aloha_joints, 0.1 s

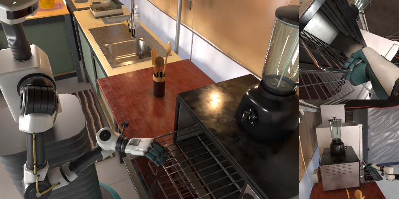R joints -22 15 128 -59 -54 68, 374 -380 124, 56 -50 -66, 49 -44 75, 14, tips 16 33 123, 23 61 125, 5 63 124, -13 59 122, -28 60 110. Torso joints 410. Camera 95 -920 886, 31 72 -62, 92 -40 0
[-0.378, 0.262, 2.241, -1.033, -0.950, 1.182, 0.15, 0.016, 0.033, 0.123, 0.023, 0.061, 0.125, 0.005, 0.063, 0.124, -0.013, 0.059, 0.122, -0.028, 0.060, 0.110, 0.410]

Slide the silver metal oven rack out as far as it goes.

[-0.389, 0.260, 2.274, -0.992, -0.979, 1.147, 0.00, 0.021, 0.070, 0.103, 0.020, 0.039, 0.115, 0.005, 0.052, 0.120, -0.012, 0.050, 0.118, -0.028, 0.060, 0.110, 0.410]
